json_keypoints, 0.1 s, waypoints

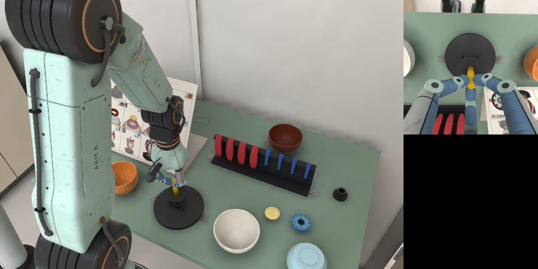R 279 64 929, 0 1 -100, 40 92 1, 9, tips 0 -11 146, 11 6 146, -11 6 146. Base. Camera -131 -339 1646, 58 42 -70, 54 -84 -6
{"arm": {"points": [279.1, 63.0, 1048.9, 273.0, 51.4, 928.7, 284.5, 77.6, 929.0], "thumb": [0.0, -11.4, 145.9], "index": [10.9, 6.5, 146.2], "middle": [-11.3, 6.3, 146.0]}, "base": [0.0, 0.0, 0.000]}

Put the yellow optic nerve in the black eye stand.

{"arm": {"points": [279.1, 63.0, 1034.2, 274.8, 55.4, 914.1, 282.8, 73.7, 914.3], "thumb": [0.0, -1.4, 140.7], "index": [-2.5, -1.3, 137.9], "middle": [0.5, -0.7, 139.0]}, "base": [0.4, -0.6, 0.000]}
